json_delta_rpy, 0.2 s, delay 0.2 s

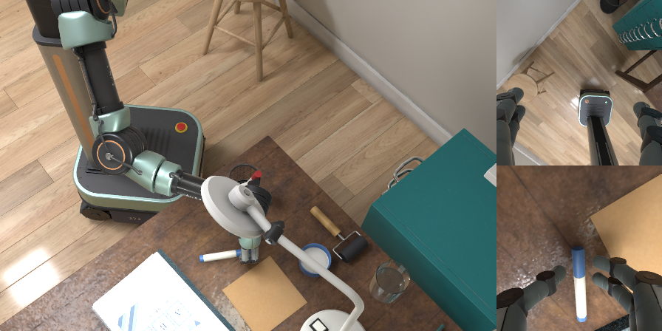R 452 -565 45, -5 -2 -100, 26 -97 0, 30, tips 0 -24 145, 12 24 146, -12 23 146. L 659 237 524, -1 0 -100, 0 -100 0, 126, tips 0 75 145, 12 -74 147, -12 -74 147. Camera 478 -1091 1404, -3 49 -87, 100 9 2

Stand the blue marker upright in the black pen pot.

{"right": {"position": {"x": -1.0, "y": -0.3, "z": -8.0}, "rotation": {"roll": 0.1, "pitch": 0.2, "yaw": 0.0}, "grip": 0.21, "thumb": {"thumb_x": 0.0, "thumb_y": 1.2, "thumb_z": -0.2}, "index": {"index_x": 0.0, "index_y": -3.4, "index_z": 0.0}, "middle": {"middle_x": 0.0, "middle_y": -0.9, "middle_z": 0.5}}}
